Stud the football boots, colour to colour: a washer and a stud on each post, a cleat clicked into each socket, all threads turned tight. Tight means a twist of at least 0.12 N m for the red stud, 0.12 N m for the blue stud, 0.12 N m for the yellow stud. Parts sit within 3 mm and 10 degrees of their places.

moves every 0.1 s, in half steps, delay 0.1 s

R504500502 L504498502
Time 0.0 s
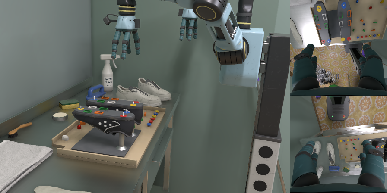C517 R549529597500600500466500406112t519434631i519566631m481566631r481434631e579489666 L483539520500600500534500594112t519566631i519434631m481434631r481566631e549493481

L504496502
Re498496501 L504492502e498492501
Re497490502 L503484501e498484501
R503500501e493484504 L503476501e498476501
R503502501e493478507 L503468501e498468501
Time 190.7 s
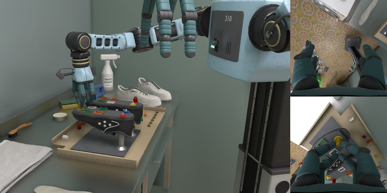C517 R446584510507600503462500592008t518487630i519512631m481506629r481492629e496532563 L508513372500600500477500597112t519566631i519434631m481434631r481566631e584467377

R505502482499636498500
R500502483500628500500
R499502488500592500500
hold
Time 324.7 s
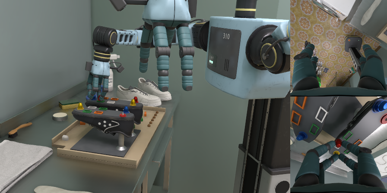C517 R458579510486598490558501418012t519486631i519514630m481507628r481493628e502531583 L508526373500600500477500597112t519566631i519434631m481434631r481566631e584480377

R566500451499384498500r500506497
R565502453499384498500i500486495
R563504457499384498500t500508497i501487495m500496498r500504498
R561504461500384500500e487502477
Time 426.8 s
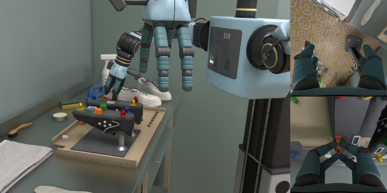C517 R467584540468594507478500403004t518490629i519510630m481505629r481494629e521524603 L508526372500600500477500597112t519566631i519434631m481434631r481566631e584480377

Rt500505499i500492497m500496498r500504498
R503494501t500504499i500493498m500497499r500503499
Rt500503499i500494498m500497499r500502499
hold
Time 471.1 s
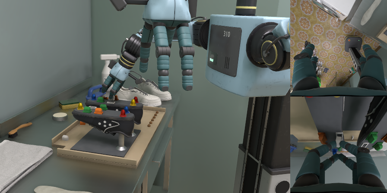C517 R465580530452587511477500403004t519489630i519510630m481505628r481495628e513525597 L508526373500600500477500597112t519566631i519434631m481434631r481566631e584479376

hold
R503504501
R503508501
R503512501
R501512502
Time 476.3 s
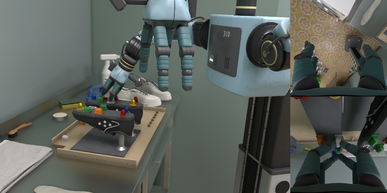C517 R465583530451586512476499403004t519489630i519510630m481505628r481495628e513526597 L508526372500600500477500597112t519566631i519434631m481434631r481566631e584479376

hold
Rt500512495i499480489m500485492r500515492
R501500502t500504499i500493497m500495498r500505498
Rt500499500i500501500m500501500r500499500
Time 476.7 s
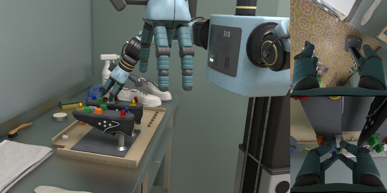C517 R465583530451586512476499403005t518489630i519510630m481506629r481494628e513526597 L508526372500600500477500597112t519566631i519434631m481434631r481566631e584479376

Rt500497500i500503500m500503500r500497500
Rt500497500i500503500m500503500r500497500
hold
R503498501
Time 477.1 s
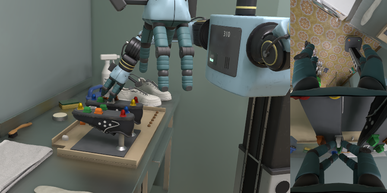C517 R465583530451586512476499403011t518486630i519514630m481509629r481491629e513526597 L508526373500600500477500597112t519566631i519434631m481434631r481566631e584479376

hold
Rt500499500i500501500m500504501r500496501
Ri500502501m500506502r500494502
Rt500498501i500502501m500506502r500494502
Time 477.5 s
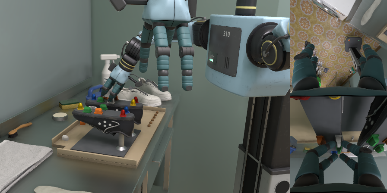C517 R465583530451586512476499403013t518485630i519515630m481512630r481488629e513526597 L508526373500600500477500597112t519566631i519434631m481434631r481566631e584479376

Rm500505501
Rt500504501i500496501m500497501r500503501
R501500502502500499500t500505500i500495500
Rt500505500e494490499
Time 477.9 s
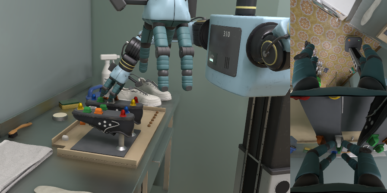C517 R465583530451586512476500403010t518487631i519513632m481513631r481487631e513526597 L508526373500600500477500597112t519566631i519434631m481434631r481566631e584479376

Rt500507497i500489496m500490496r500510496
Rt500512494i500482491m500484492r500516492
hold
Rt500510496i500483492m500490495r500510495
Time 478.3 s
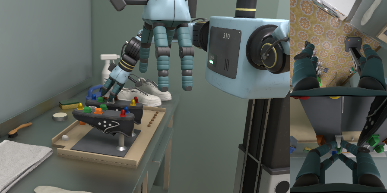C517 R465583530451587512476500403005t518490630i519511631m481506629r481494628e512525596 L508526372500600500477500597112t519566631i519434631m481434631r481566631e584480377

Rt500511496i500482492m500489495r500511495
Rt500512495i500480490m500487493r500513493
hold
Rt500511495i500481491m500488494r500512494
Ri500482492m500489495r500511495
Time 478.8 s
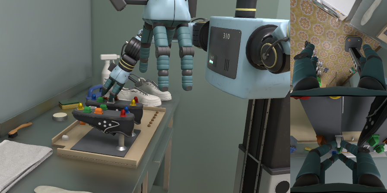C517 R465583530451587512476500403005t518490630i519511631m481506629r481494628e512525596 L508526373500600500477500597112t519566631i519434631m481434631r481566631e584480377

Rt500514494i500478489m500485492r500515492
R501502502t500523487i500465476m500472480r500528480
R501508502t500530480i500457464m500464469r500536469
R503514501t500528482i500459467m500466472r500534472
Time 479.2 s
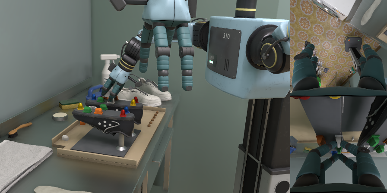C517 R465583530451586512476500403004t518491630i519511631m481505628r481495628e512525596 L508526373500600500477500597112t519566631i519434631m481434631r481566631e584480377

R504520502t500522487i500464475m500472480r500528480
R501524502t501525485i500461470m500468475r500531475
R501528502t501527482i500458465m500465471r500534471
Rt501529481i500457464m500464469r500536469
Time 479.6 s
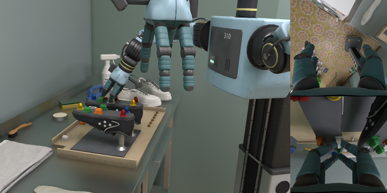C517 R465584530451586512476500403003t518490630i519510630m481505628r481496628e512525596 L508526372500600500477500597112t519566631i519434631m481434631r481566631e584480377

R502524503
Rt501530481
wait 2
R502516503t501526485i500462473m500469476r500531476
R502508503t501521490i500469481m500475484r500524484
R502502503t501515494i500477488m500483491r500517491
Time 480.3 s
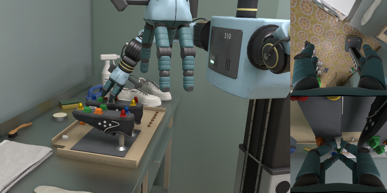C517 R465584530451587512476500403004t518490630i519510630m481505628r481495628e512525596 L508526372500600500477500597112t519566631i519434631m481434631r481566631e584480377

R502496503t501511496i500483492m500489494r500511494
R502492503t501509497i500486494m500492496r500507496
R502492503t500508497i500488495m500494497r500505497
R504492502t500506498i500490496m500496498r500504498
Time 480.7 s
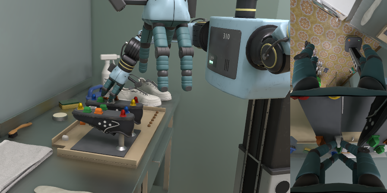C517 R465583530452587512476500403006t519489630i519511631m481506629r481494629e512525596 L508526372500600500477500597112t519566631i519434631m481434631r481566631e584480377

Rt500505498i500491496m500497499r500503499
Rt500505499i500491497m500498500r500502500
Rt500504499i500492497m500499500
Rr500501499
Ri500493497m500499499r500501499
Rt500502500i500496499r500501500
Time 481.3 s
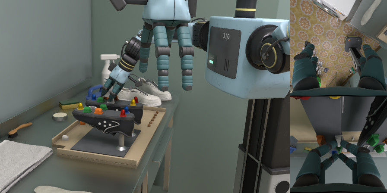C517 R465583530451586512476500403007t519489631i519513632m481507630r481493630e512525596 L508526373500600500477500597112t519566631i519434631m481434631r481566631e584480377

Rt500499500i500500501m500499500r500501500
Rt500498500i500502500m500502500r500498500
Rt500496499i500504499m500504500r500496500
R499490503t500495500i500505499m500507501r500493501
R498476504i500503499m500507501r500493501
R484460516500498500500m500506501
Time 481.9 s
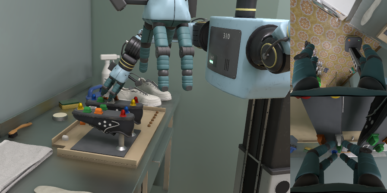C517 R465581530451587512476500403016t519484631i519517631m481513630r481487630e512525596 L508526373500600500477500597112t519566631i519434631m481434631r481566631e584480377

R462448533500496500500r500496501
R436450555500494500500
R415462575498490501500
R403482585498488501500
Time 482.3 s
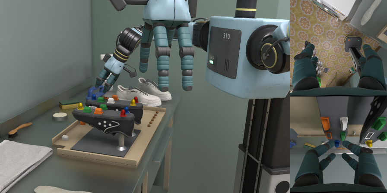C517 R456574537451587510479500402017t519483631i519517631m481516631r481484631e517522600 L508526372500600500477500597112t519566631i519434631m481434631r481566631e584480377

R398504591499488503500
R399528590501486502500
R404550587501486502500
R414572576501486502500e495510496
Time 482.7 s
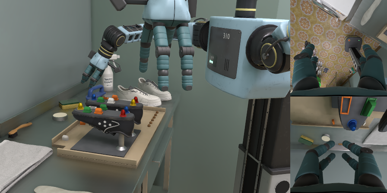C517 R438577552451587506487500401017t519483631i519517631m481516631r481483631e520523602 L508526373500600500477500597112t519566631i519434631m481434631r481566631e584480377

R426592565501486502500e485512488
R445610547501486502500
R466624525501486502500
R489626505501488502500
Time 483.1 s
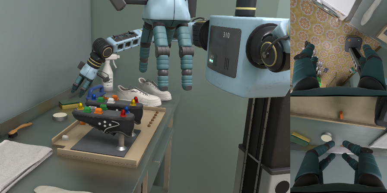C517 R427594561451587502495500400017t519483631i519517631m481516631r481483631e517526600 L508526373500600500477500597112t519566631i519434631m481434631r481566631e584479376

R508616487501490502500
R520596479499492503500
R522572475
R518546480
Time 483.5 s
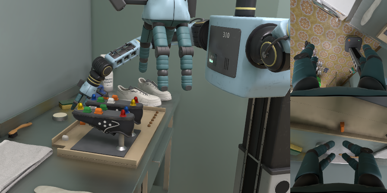C517 R429611558450586500500500400017t519483631i519517631m481516631r481483631e514531597 L508526373500600500477500597112t519566631i519434631m481434631r481566631e584479376

R514524488
hold
hold
R503500501
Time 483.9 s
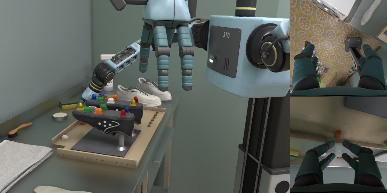C517 R430614557450586500500500400017t519483631i519517631m481516631r481483631e514532597 L508526373500600500477500597112t519566631i519434631m481434631r481566631e584479376

hold
R501500502
R503506501
R503514501502498499500
R503520501
R503522501
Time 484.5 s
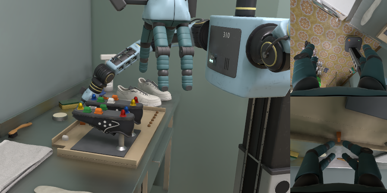C517 R430616557450587500501500400017t519483631i519517631m481516631r481483631e514533596 L508526373500600500477500597112t519566631i519434631m481434631r481566631e584479376

R503518501
R503514501
R503508501
hold
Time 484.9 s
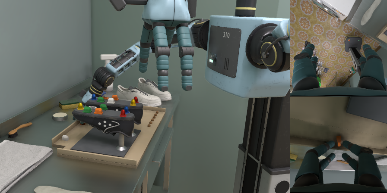C517 R430619557450587500501501400017t519483631i519517631m481516631r481483631e513534595 L508526373500600500477500597112t519566631i519434631m481434631r481566631e584479376

hold
hold
Rt500505500i500496500m500496500r500505500
R501498502498500501500
Rt500505500i500496500m500496500r500505500
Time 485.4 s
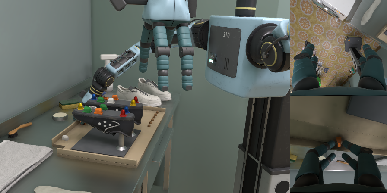C517 R430619557450587500501500400011t519487631i519515631m481514631r481486631e513534595 L508526373500600500477500597112t519566631i519434631m481434631r481566631e584479376

Ri500496500m500496500r500503500
Rt500506498i500491497m500491497r500509497
R503498501500502500500t500513494i500481491m500482491r500519491
Rt500514493i500480490m500482491r500519490
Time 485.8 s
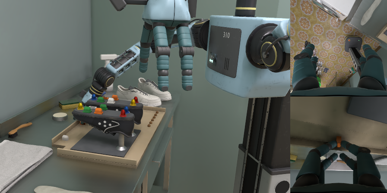C517 R430619557450586499501500400005t519490631i519512631m481506629r481494629e513534596 L508526373500600500477500597112t519566631i519434631m481434631r481566631e584479376

Rt500512495i500483492m500488494r500513493
R502490499t500510496i500485493m500490495r500511495
R501478502t500509496i500486494m500491496r500510495
R499458506r500509496
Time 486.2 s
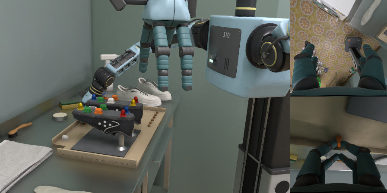C517 R430618557450586500500500400005t519490630i519511630m481506629r481495629e513534596 L508526373500600500477500597112t519566631i519434631m481434631r481566631e584479376

R497438509t500508497i500487495m500493497r500508496
R494412516i500488495r500507497
R496390519500502500500t500507497m500494497
R506376515500510500500m500493497
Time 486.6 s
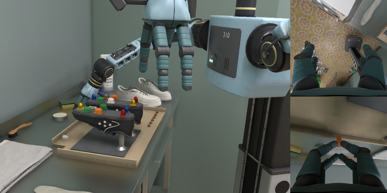C517 R429605559450586500500500400005t519490631i519512631m481506629r481494629e516530599 L508526373500600500477500597112t519566631i519434631m481434631r481566631e584479376

R521372503500518500500i500489495m500494497r500507497e522462521
R545382484500524500500i500489496m500494498r500506498
R567398464500528500500t500506498i500490496m500495498
R588426448500528500500
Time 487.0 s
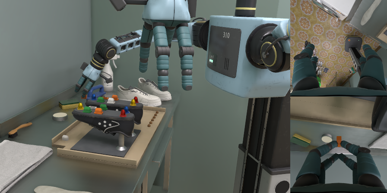C517 R435585558450586506488500401005t519490631i519512631m481507629r481494630e521524603 L508526373500600500477500597112t519566631i519434631m481434631r481566631e584479377

R599452435500526500500m500495498r500505497
R598476434t500505498i500492497m500497499r500504498
R589494439t500504498i500493497m500498499r500502498
R571504454m500499499r500502499
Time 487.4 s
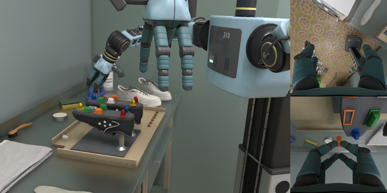C517 R450579547450586511477500403006t519490631i519512631m481507629r481494629e522523604 L508526373500600500477500597112t519566631i519434631m481434631r481566631e584479377

R552508467499502498500t500504499i500494498r500501499
R533506480t500506498i500491496m500496498r500504498
Rt500508497i500488495m500493497r500507497
Rt500507497i500489495
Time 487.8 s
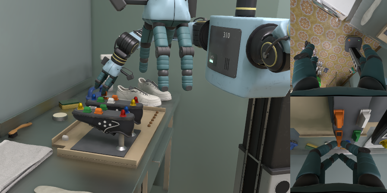C517 R457580543451586511477500403005t519490631i519512631m481507629r481494629e521524603 L508526373500600500477500597112t519566631i519434631m481434631r481566631e584479377

Ri500489496m500494498r500506498
Rt500506498i500490496m500495498r500505498
Ri500491496m500496498
R504502502t500505498i500492497m500497499r500504498
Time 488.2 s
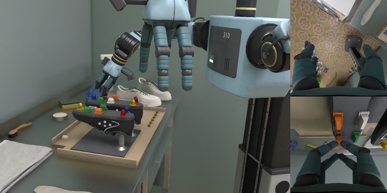C517 R457580543451587511477500403005t519490631i519512631m481507629r481494629e521524603 L508526373500600500477500597112t519566631i519434631m481434631r481566631e584479377

R504506502502498499500t500504498r500503499
R504510502i500493497m500498499r500502499
R501510502t500504499i500494498
R501510502i500493498
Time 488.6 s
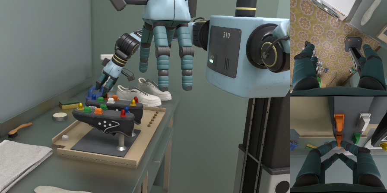C517 R457581543452587512477500403006t519490631i519512631m481507629r481494629e521524603 L508526373500600500477500597112t519566631i519434631m481434631r481566631e584479377

R501510502t500506498i500491497m500496499r500504498
R503508501t500505498i500492497m500497499
Rt500504498i500494497m500498499r500502499
Rt500503499i500495498m500499500r500501500
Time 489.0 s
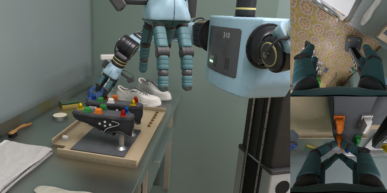C517 R457583543451587512477500403006t519490631i519512631m481507629r481494629e521525603 L508526373500600500477500597112t519566631i519434631m481434631r481566631e584479377

Rt500502499i500496498m500501500r500499500
Ri500495498m500499500r500501500
Rt500503499m500499500
Rt500507497i500489496m500494497r500507497
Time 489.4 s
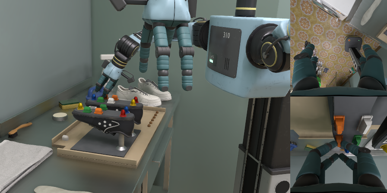C517 R457583543452587512478500403006t518490631i519512631m481508630r481493630e521525603 L508526373500600500477500597112t519566631i519434631m481434631r481566631e584479377

R503504501t500516492i500475487m500479488r500521488
R503508501t500526484i500462472m500467475r500533474
R503514501t500530480i500457464m500463468r500537467
R504520502m500463468
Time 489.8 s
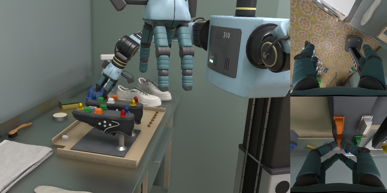C517 R457583543451587512477500403002t518492630i519510630m481505628r481496629e521525603 L508526373500600500477500597112t519566631i519434631m481434631r481566631e584479377

R502526503i500458465
R504528502t501529480
R502528503i500459466
hold
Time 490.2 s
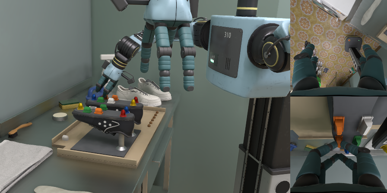C517 R457584543451586511477500403002t518492629i519510630m481505628r481496629e521525603 L509526372500600500477500597112t519566631i519434631m481434631r481566631e584479377

hold
R502518503t501527483i500461470m500466472r500534471
R502508503t501522488i500466478m500472480r500528479
R502502503500500500500t501517492i500474485m500479487r500521486
R504496502t501511496i500482492m500487493r500513493
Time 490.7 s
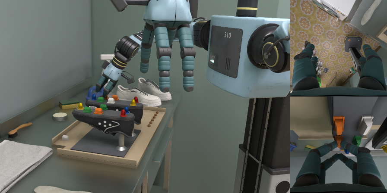C517 R457584543452587511477500403003t518492629i519510630m481505629r481496629e521525603 L508526372500600500477500597112t519566631i519434631m481434631r481566631e584479377

R504494502t501509496i500486494m500491495r500509495
R504490502t501507498i500489496m500493497r500507497
Rt500506498i500490496m500495498r500505498
Rt500505499i500491497m500496499r500504499
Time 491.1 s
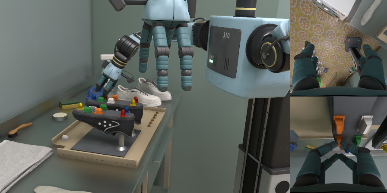C517 R457583543452587511477500403004t519491630i519512631m481506629r481495629e521525603 L508526373500600500477500597112t519566631i519434631m481434631r481566631e584479377

R503494501t500504499i500492497m500497499r500503499
Ri500493497m500498499r500502499
Rt500502499i500495498m500499500r500501500
Ri501496499m500501500r500499500
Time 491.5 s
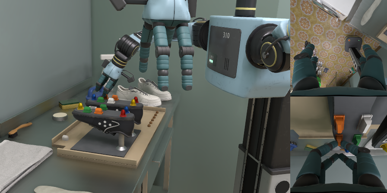C517 R457582543451587511477500403004t519491631i519512631m481507630r481494630e521525603 L508526373500600500477500597112t519566631i519434631m481434631r481566631e584479377

Rt500501500i500498500
Rt500501500i500500499m500499500r500501500
Rt500498500i500502500m500501500r500499500
Rt500496500i500504500m500504500r500496500
R500494500500504500500t500493500i500506500m500506500r500493500
R499484498499510498500i500503500m500506501r500492501
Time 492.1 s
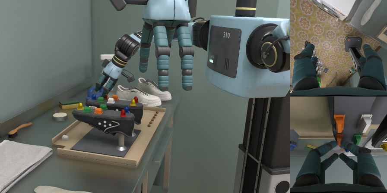C517 R457582543451587511477500403012t519487631i519516631m481511630r481490630e521525603 L508526373500600500477500597112t519566631i519434631m481434631r481566631e584479377

R495476496499528496500m500505501e468492478
R487472492497552492500r500496501e446490459
R479474487495576489500e425488440
R474478484491596487500m500502500
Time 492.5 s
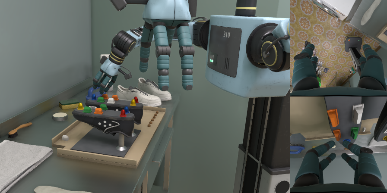C517 R455578543459589521453500412017t519484631i519517631m481515631r481484631e514523598 L508526373500600500477500597112t519566631i519434631m481434631r481566631e584479376

R472482480488606486500
R472486476487610487500
R473492475486610490500
R475498474486610493500
